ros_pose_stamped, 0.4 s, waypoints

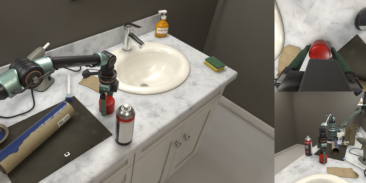R 352 465 881, 0 0 -100, -18 -98 0, 78. Camera 436 -243 1603, 3 75 -66, 100 3 9
pose: {position: {x: 0.3519, y: 0.4651, z: 0.8810}, orientation: {x: -0.996, y: 0.092, z: -0.001, w: 0.001}}
gripper: {position: 0.0775}

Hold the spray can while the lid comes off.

pose: {position: {x: 0.3516, y: 0.4645, z: 0.9551}, orientation: {x: -0.996, y: 0.091, z: -0.001, w: 0.001}}
